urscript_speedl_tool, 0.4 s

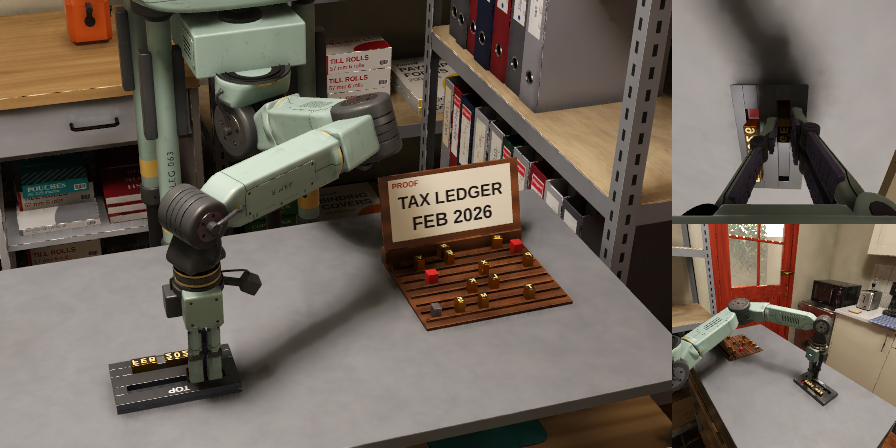R -185 956 1222, -1 100 3, 28 3 -96, 16. Base. Camera 998, 0 51 86, 100 0 0

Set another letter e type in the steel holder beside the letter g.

speedl(in_tool([0.001, -0.001, 0.001, 0.00, 0.00, 0.00]), a=5)
rq_move(189)
set_base([0.000, 0.000, 0.000])
